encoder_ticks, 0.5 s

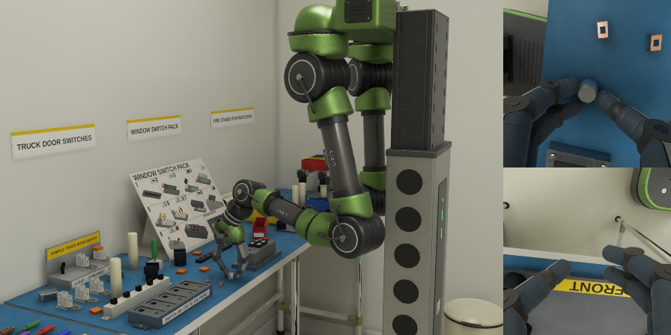R joints 49 -15 128 -19 -77 -152, 274 -493 52, 0 0 -100, -21 98 0, 30, tips 0 -24 145, 12 23 147, -12 23 147. L joints -16 -24 128 -15 -72 -157, 352 172 14, -7 2 -100, 99 13 -7, 13, tips 0 16 146, 12 -16 147, -12 -12 147. Torso joints 596. Base. Camera -397 1456 545, 46 -87 -16, -88 -47 -1
2603,1877,3500,1837,1173,313,30,0,-24,145,12,23,147,-12,23,147,1867,1779,3507,1873,1233,265,13,0,16,146,12,-16,147,-12,-12,147,596,0,0,2048

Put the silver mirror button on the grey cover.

2603,1877,3500,1837,1173,313,31,0,-24,145,12,22,147,-12,23,147,1867,1779,3506,1873,1233,265,0,0,11,144,12,-12,145,-12,-7,146,596,0,0,2048
